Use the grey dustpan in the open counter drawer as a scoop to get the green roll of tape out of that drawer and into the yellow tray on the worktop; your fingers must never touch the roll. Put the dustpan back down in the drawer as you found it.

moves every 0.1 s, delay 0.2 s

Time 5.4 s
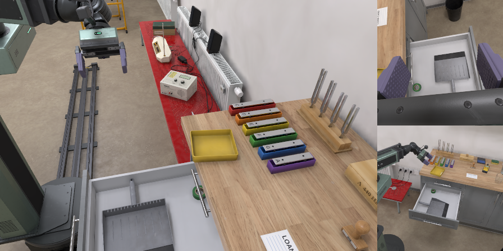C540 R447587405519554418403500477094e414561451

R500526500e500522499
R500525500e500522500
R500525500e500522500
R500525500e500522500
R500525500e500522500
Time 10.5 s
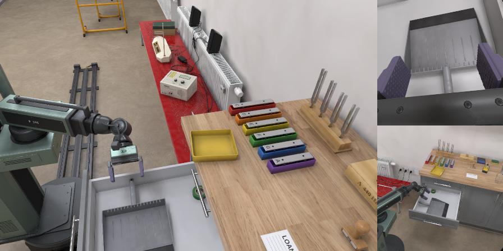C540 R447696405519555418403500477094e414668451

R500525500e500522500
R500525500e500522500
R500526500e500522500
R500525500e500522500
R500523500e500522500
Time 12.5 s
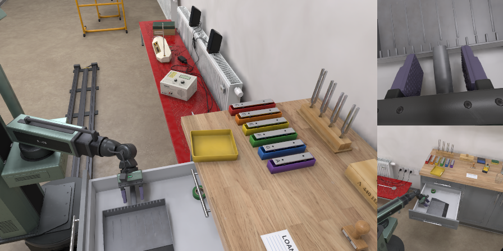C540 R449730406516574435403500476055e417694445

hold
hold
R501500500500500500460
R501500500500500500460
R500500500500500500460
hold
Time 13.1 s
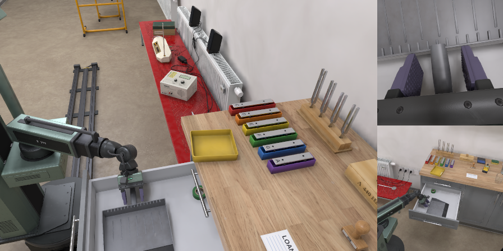C540 R449731406515576437403500476055e417694444

hold
R500500500500500500460
hold
hold
hold
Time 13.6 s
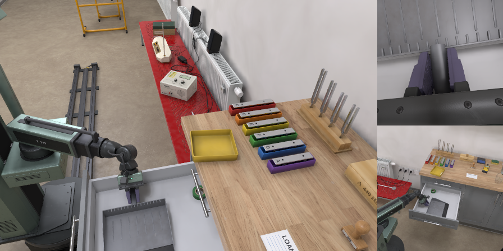C540 R448731406515576437403500476022e417694444

hold
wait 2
R500498500
R500495500e500494500
R500489500e500489500
R500483500e500484501
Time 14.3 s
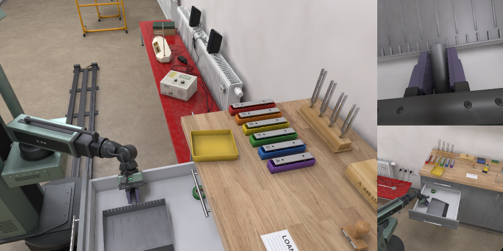C540 R448730406515577437403500476022e417693444

R500477501e499480502
R500472501e499478503
R500470500e498478503
R500471500e499478502
R500473500e499478501
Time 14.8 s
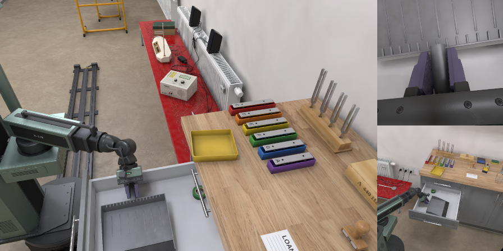C540 R448722406515576437403500476022e417684444

R500472500501500500500e499478501
R500472499e499478501
R500473500e499478501
R500473500e499478501
R500473500e499478501
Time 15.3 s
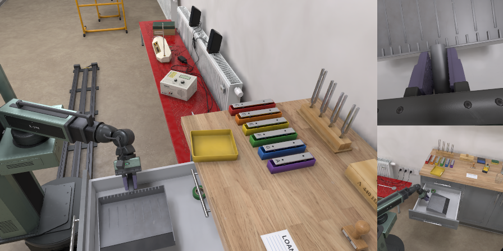C540 R449709406516575436403500476022e417672445

R500472500e499478501
R499474500e499478501
R499473500e499478501
R500473500e500478501
R500473500e500478501
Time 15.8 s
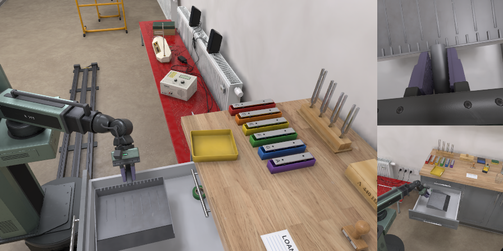C540 R448696406516575436403500476022e417659445

R500474500e500478500
R500477500e500478499
R500482500e501481499
R500488500e501489499
hold
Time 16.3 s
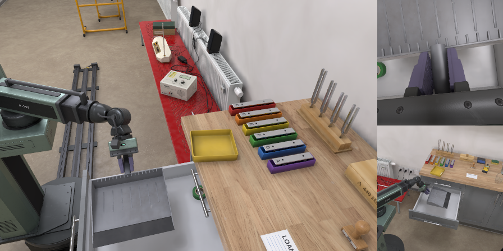C540 R448684406515576437403500476022e417647444

hold
R500500501
R497502507501497500500
R494504515503494501500
R494506523506491502500
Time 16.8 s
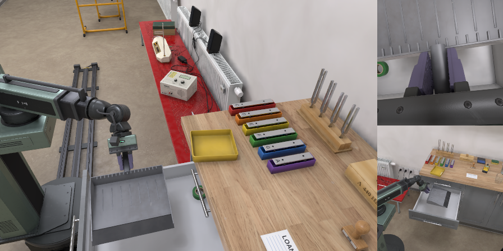C540 R448681406515576437403500476022e417644444

R497508529508489504500
R502507530506488507500
R508505528503488509500
R512504526502488511500
R515503524501489512500
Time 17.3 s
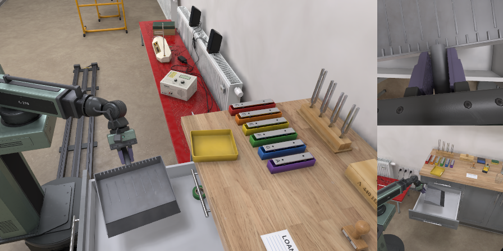C540 R447686421519585451410496457022e414644451

R518503522500489512500
R521503521500489512500
R524503519501489511500
R525504517503489510500
R523504512504491509500
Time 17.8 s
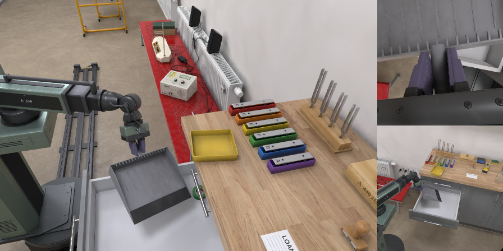C540 R455687432510589456423479440022e426644457

R519503508504494507500
R514503504504496505500
R510502501503498503500
R508502496503499503500
R507502493504500504500
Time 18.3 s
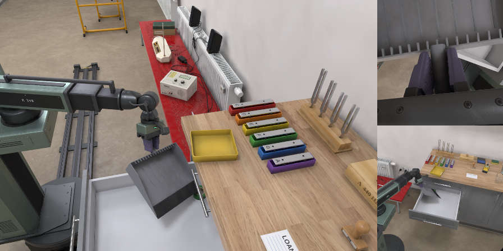C540 R467690438501594465437474427022e441644458

R507502491504500504500
R506501493503500503500
hold
R501500499500500500500
hold
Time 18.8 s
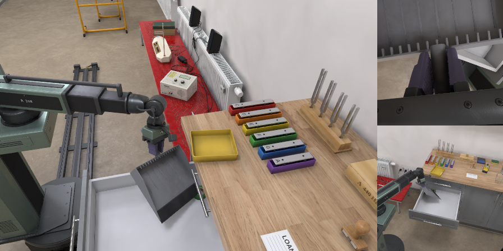C540 R471691435494596473439475425022e449644452

hold
R500500495500502501500
R501500490500503501500
R501500484500505501500
R500500479500507501500
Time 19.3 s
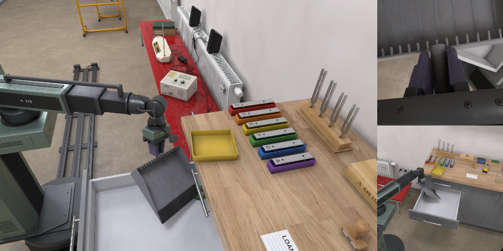C540 R471691434494596473438476425022e449644451

R501500473500509501500
R502501469501510501500
R502501467501510501500
R502500467500510502500
R502499467500510502500
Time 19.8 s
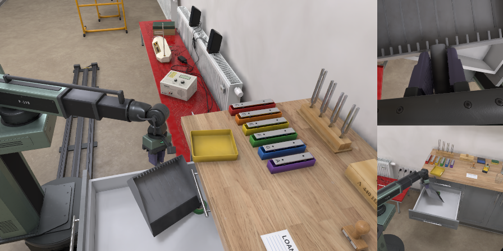C540 R472691421491597476429477434022e452644439

R503500466500511501500
R502500467501511500500
R502500469501510500500
R501500470502510500500
R502501470502510499500
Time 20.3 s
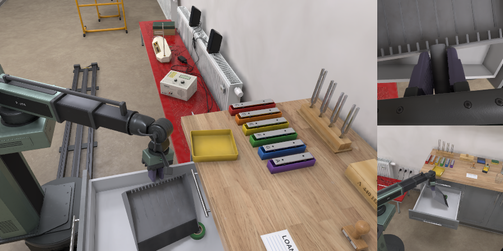C540 R473691401486597479416478451022e457644419

R502501471502510499500
R502501471501510500500
R501500473501509500500
R502500477501507500500
R502500482501505500500
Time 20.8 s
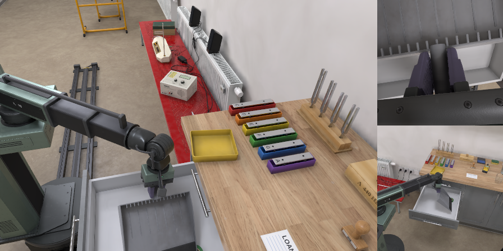C540 R474692387486598484408481466022e459644405

R501500486501504501500
R500500492
hold
hold
R500499506498501499500
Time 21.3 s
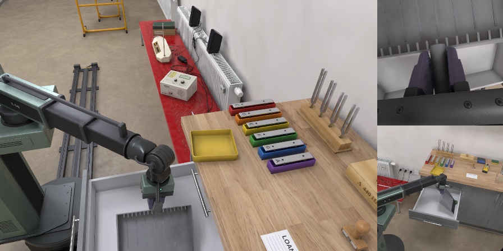C540 R475692377485598487405482474022e460644396

R500499511495503497500
R498499512494504495500
R495500512495504493500
R495498518493502493500
R497496525489500494500
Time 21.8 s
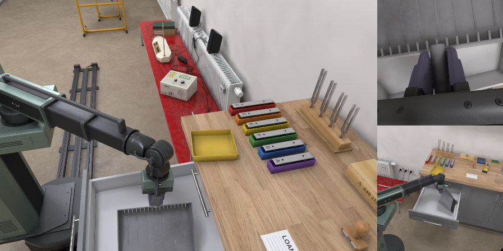C540 R474692381489598482404485479022e458644402

R498494529486499494500
R497492531486499493500
R497490531485498493500
R498488529485498493500
R499487527486497493500
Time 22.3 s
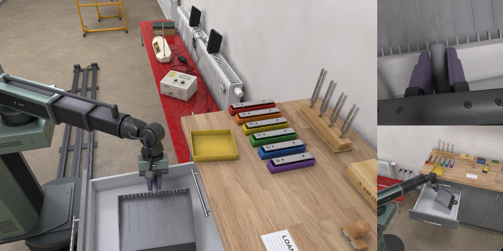C540 R472689396502591460402494481022e447644427

R500486524486497493500
R500488519488497495500
R500491513492498497500
R500495506496499498500
hold
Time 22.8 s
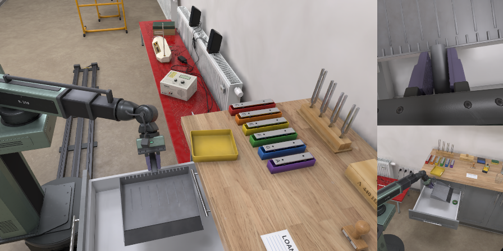C540 R472682409515578439403500477022e440644445

R500499500499500500500
hold
hold
R500502499e499503501
R500507500e499508501
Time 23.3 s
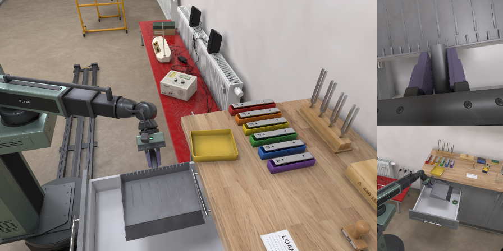C540 R472681410516576437403501477022e440644446

R500513500e499514501
R500518500e499519501
R500522500e499521500
R500526500e499522499
R499527500498500499500e500522499
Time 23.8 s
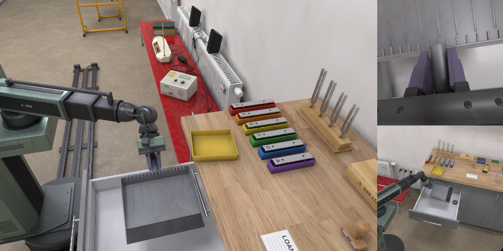C540 R472687410516576437403501477022e440650446

R500525500e499522500
R500525500e500522500
R500525500e500522500
R500526500e500522500
R500525501e500522500
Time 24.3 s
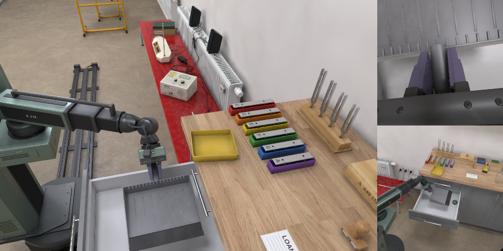C540 R472700410516577438403501477022e440662445

R500525501e500522501
R500525500e500522500
R500526500e500522500
R499525500e500522500
R500525500e500522500
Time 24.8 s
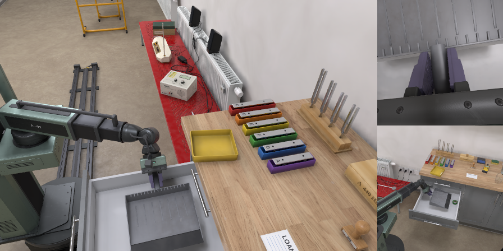C540 R472714410516577438403501477022e440677445

R500524500e500522500
R500524500e500522501
R500522500e500522501
R500517500e499520502
R500510500e499512502
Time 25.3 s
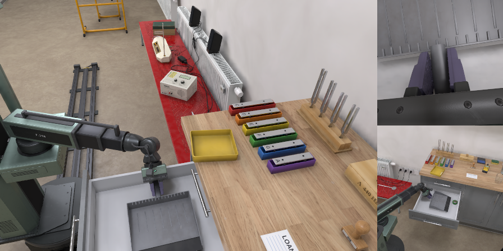C540 R472725410516577438403501477022e440687445

R500503500
hold
hold
hold
R505499500
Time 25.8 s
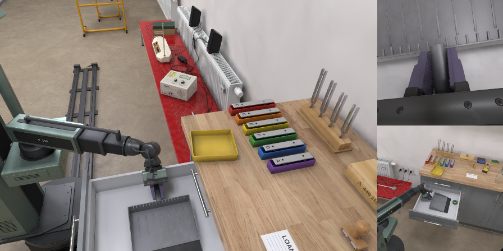C540 R472730410516576437403501477022e440693446

R510499499499500500500
R515499497
R518499495
R517499493
R513500492
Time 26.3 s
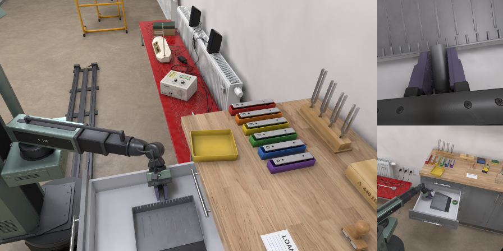C540 R477730409516576437403501477022e444693445

R510500491
R508499491
R507499493500499500500
R507500496
R504501499501500500500
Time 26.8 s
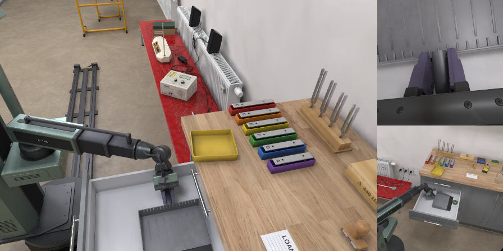C540 R484730404516575436403500476022e452693441

hold
R500500500
hold
hold
hold
R500500500500500500512
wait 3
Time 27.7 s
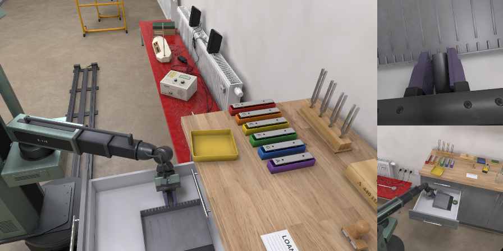C540 R485730403516576437403500476022e453693440

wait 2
R500501503501500500500
R500502508502500500500
R499504509503500501500
R499506507506500502500
R500506505506500501500
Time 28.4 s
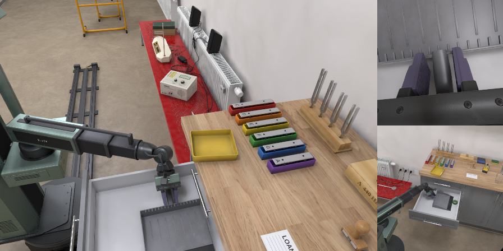C540 R485730405516577438403501476034e453693441

hold
hold
R500500500500499501466
hold
R500500500500500500500
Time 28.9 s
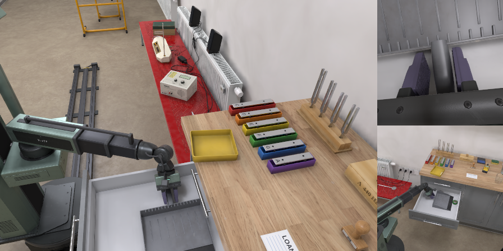C540 R485732407515581443403501476034e453693441

hold
hold
hold
hold
hold
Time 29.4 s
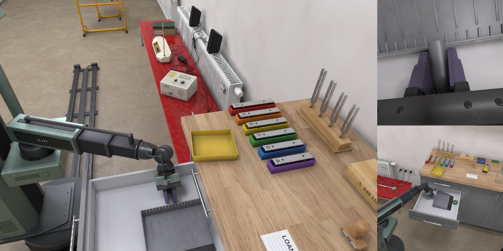C540 R485732407514581443403500476022e453693441

hold
hold
R500500499
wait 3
R500500498
R500500495
R499500495
R498500496
R497500496500501500500
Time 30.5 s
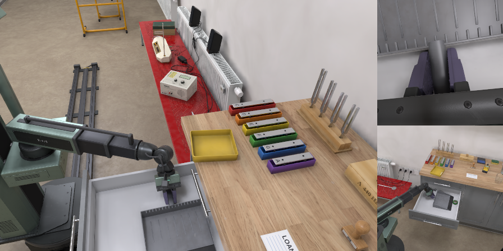C540 R485732406514581443403500476022e453693440

R497500495
R497500496
hold
hold
hold
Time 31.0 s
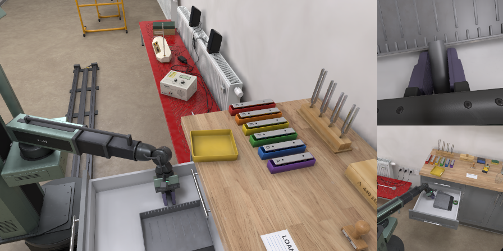C540 R483732405515581443403500475022e452693439

R500499495499502499500
R500497494497502499500
R501495494495502499500
R500494496494502498500
R500491496492502498500
R500490497492502498500
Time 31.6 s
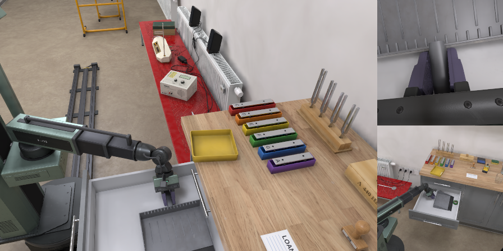C540 R483732405515579441403500475022e452693439

R500490497492501498500
R500490498492501498500
R501491498493501498500
R500493498
R500497498498500499500
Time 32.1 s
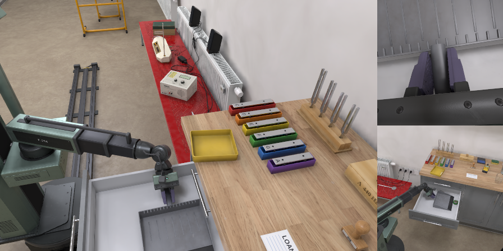C540 R483728404516573434403500476022e451693442

R500501497501500500500
R501504496503500501500
R501505496504500501500
R501507496506500501500
R501509495507500501500
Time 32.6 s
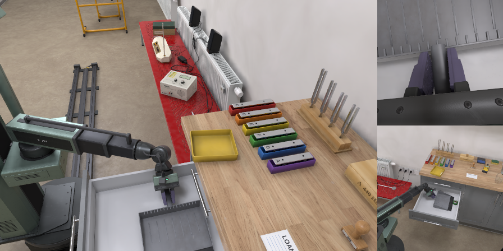C540 R484729403516575436403500476022e451693441

R501507496505500501500
hold
hold
R501502498501500500500
hold
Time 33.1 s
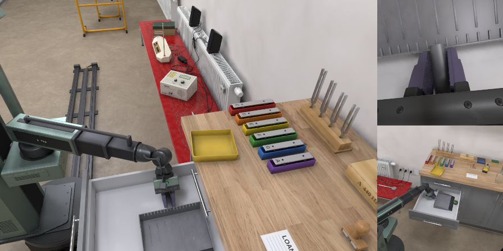C540 R484731402515579441403500476022e452693438

hold
hold
hold
R501501500500500500500
hold
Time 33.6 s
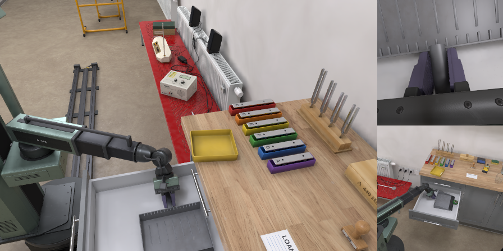C540 R484732402515579441403500476022e452693437

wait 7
R500501500500500500510
R500501500500500500509
hold
hold
hold
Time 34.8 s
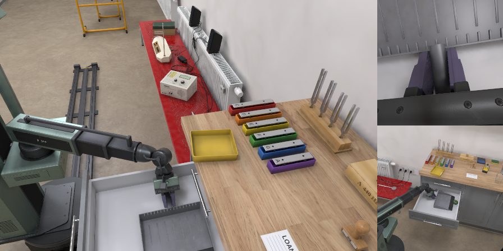C540 R484732402515579441403500476022e452693438

R501500500
R501500500500500500500
R501502500502500500500
hold
R500501500501500501500
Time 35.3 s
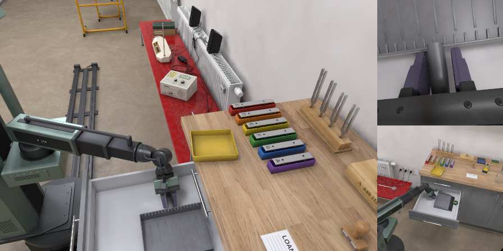C540 R484732402515580442403500476031e453693437

hold
R500501500500500500469
hold
hold
hold
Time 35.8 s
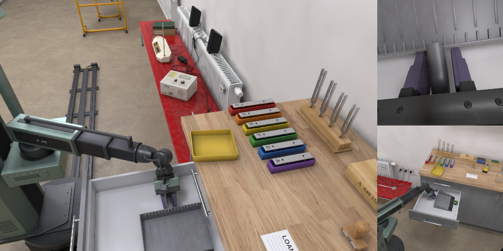C540 R484732402514581443403500476031e453693437

hold
hold
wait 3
R502499496
R504499491
R505499487
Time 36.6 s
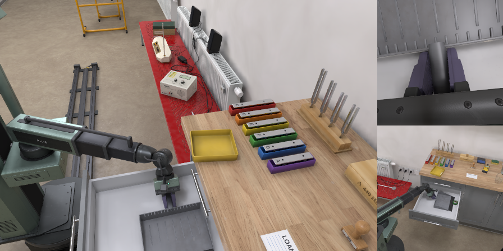C540 R484732402514581443403500476022e453693437

R504500485
R504500484
R504500485
R503500488
R502500490
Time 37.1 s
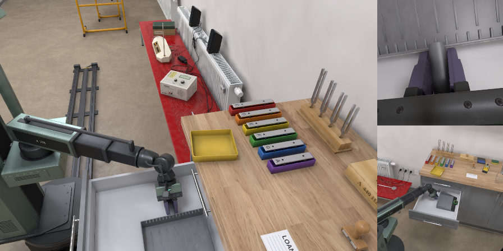C540 R487732395514581443403500476022e455693431

R501500493
R501499496499501499500
R500496499496501499500
R500492501493500498500
R500487502489499497500
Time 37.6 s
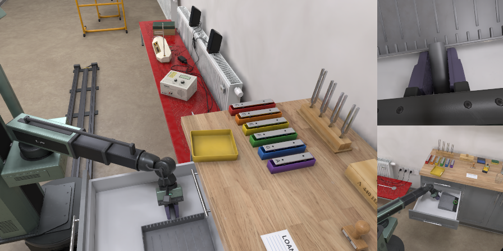C540 R487732390514580442403500477022e457693427

R499483501486500497500
R498480499485500496500
R496479498485499496500
R490480495485500497500
R485481493486500497500
